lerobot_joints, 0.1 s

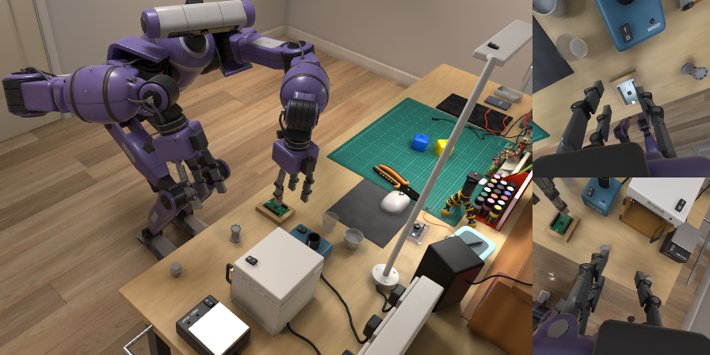R joints 125 115 -66 114 99 -75 15, 619 -374 166, 46 7 -88, 27 -96 7, 56. L joints 146 25 -88 51 -73 93 -136, 709 -150 85, 0 1 -100, -22 -98 -1, 56. Torso joints 174. Camera 1178 -887 856, -46 62 -64, 75 65 9
{"right_j1.pos": 125.2, "right_j2.pos": 114.7, "right_j3.pos": -65.8, "right_j4.pos": 113.5, "right_j5.pos": 99.2, "right_j6.pos": -75.1, "right_j7.pos": 15.3, "right_grip.pos": 44, "left_j1.pos": 146.0, "left_j2.pos": 25.0, "left_j3.pos": -87.8, "left_j4.pos": 51.3, "left_j5.pos": -73.1, "left_j6.pos": 92.6, "left_j7.pos": -135.6, "left_grip.pos": 44, "t1.pos": 174.1}

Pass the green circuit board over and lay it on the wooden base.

{"right_j1.pos": 125.1, "right_j2.pos": 114.7, "right_j3.pos": -65.9, "right_j4.pos": 113.5, "right_j5.pos": 99.1, "right_j6.pos": -75.0, "right_j7.pos": 15.3, "right_grip.pos": 44, "left_j1.pos": 147.6, "left_j2.pos": 33.3, "left_j3.pos": -87.4, "left_j4.pos": 63.0, "left_j5.pos": -71.6, "left_j6.pos": 93.1, "left_j7.pos": -131.9, "left_grip.pos": 44, "t1.pos": 174.8}
